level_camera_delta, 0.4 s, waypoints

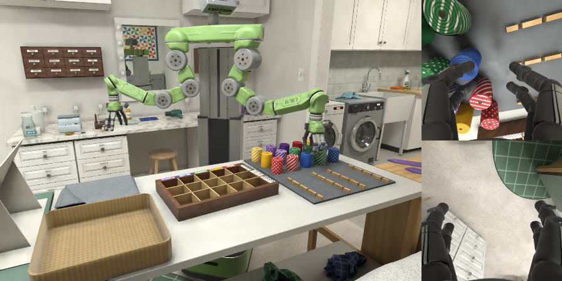R -561 362 1629, 0 100 0, -27 0 -96, 126, tips 18 -74 147, 18 74 147, -18 74 147, -18 -74 147. L 489 421 1299, 0 100 -1, 14 -1 -99, 51, tips 19 34 146, 18 -34 147, -18 -33 147, -18 33 147. Base. Camera 535, 0 27 96, 100 1 0

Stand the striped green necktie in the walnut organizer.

R500500500500500500500t500500500i500500500m500500500r500500500 L567504591501462499501t500500500i500500500m500499500 B500500500
